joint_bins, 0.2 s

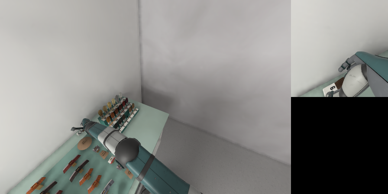R joints -83 69 51 5 57, 126 841 45, -45 52 -73, 76 65 0, 40, tips 15 9 124, 16 84 125, 6 44 74. Torso joints 478. Base. Head 28 42. Camera 14 213 726, 66 35 -67, 47 -88 0

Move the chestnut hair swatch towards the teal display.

128 131 123 130 128 105 128 128 128 128 128 128 128 128 128 128 128 128 128 128 128
